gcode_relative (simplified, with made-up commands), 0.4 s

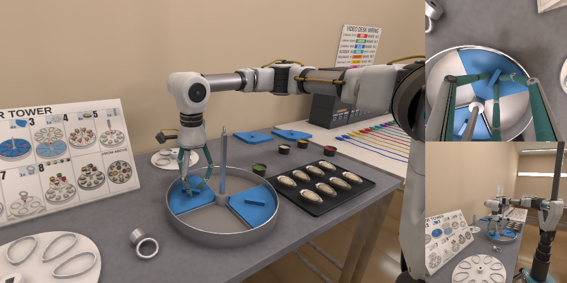R 527 -108 859, 1 -1 -100, 22 -97 1, 24, tips 0 -25 199, 12 8 199, -12 8 199. Base. Camera 215 384 1253, 42 -82 -38, -89 -46 1

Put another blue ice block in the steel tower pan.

G91 G1 X0.7 Y-0.2 Z0.1 A-0.4 B-0.1 C-0.5 S38.6
M100 (thumb) 0.0 3.1 1.0
M100 (index) 0.9 0.1 1.0
M100 (middle) 0.7 0.0 0.9
